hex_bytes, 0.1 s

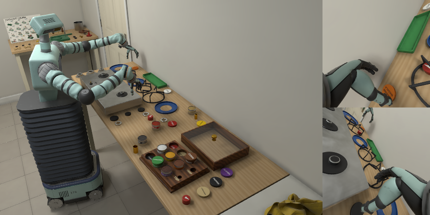R -202 839 1644, 1 100 0, 50 0 86, 69, tips 12 -2 104, 20 79 106, 6 80 105. L -286 843 2301, 0 100 -1, -98 0 -18, 70, tips 13 2 105, 20 -80 106, 5 -81 105. Base. Camera 969, -2 51 86, 100 4 0

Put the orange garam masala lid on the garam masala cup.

8008008008008008002718008008008008008008008008007747B289980080274822D800800800800800800800800800800800800
